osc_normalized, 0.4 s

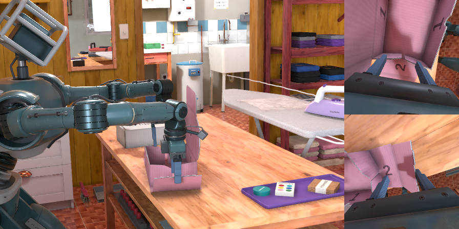R 517 -213 72, 0 9 -100, 5 -99 -9, 70. L 509 122 87, 3 -19 -98, -100 -2 -2, 77. Base. Camera 411 -1720 577, 6 98 -20, 100 -7 -3

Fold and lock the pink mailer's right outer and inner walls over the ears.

[0.119, -0.487, 0.050, -0.034, 0.000, 0.001, -0.27, 0.000, 0.000, 0.000, 0.000, 0.000, 0.000, -0.42, 0.000, 0.000, 0.000]
